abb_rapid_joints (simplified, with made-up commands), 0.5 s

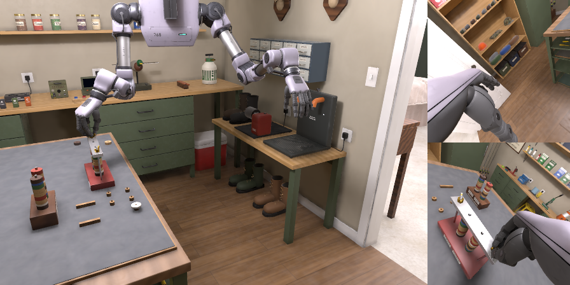R joints 4 3 103 -25 -84 50, 469 -363 173, 1 1 -100, 62 -79 -1, 4, tips 15 35 124, 21 51 124, 5 58 125, -11 40 60, -27 38 54. L joints 24 25 91 25 -78 0, 592 425 254, 0 0 -100, -100 0 0, 96, tips 15 12 123, 26 -105 124, 5 -106 125, -16 -106 122, -40 -102 103. Torso joints 754. Base. Camera 1714 -135 584, -91 20 -36, 21 98 0
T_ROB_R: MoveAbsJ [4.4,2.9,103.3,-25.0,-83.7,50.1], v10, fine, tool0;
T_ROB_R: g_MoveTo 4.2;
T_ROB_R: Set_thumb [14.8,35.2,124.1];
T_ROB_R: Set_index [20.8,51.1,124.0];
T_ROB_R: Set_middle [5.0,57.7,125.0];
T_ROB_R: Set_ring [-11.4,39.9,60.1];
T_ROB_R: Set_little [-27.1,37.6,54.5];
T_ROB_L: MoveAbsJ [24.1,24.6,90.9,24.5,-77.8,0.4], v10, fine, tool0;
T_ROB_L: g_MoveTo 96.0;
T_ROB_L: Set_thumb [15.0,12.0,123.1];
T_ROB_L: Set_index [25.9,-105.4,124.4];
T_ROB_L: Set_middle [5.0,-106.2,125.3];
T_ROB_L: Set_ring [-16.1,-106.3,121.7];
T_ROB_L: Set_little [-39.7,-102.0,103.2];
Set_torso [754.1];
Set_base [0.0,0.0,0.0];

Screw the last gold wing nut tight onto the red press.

T_ROB_R: MoveAbsJ [11.4,-1.0,93.3,-37.1,-95.2,72.2], v100, fine, tool0;
T_ROB_R: g_MoveTo 2.9;
T_ROB_R: Set_thumb [15.4,35.0,124.1];
T_ROB_R: Set_index [20.7,51.4,123.7];
T_ROB_R: Set_middle [5.0,58.5,125.0];
T_ROB_R: Set_ring [-11.5,40.2,59.4];
T_ROB_R: Set_little [-27.3,37.4,53.1];
T_ROB_L: MoveAbsJ [24.1,24.7,90.9,24.6,-77.9,0.4], v10, fine, tool0;
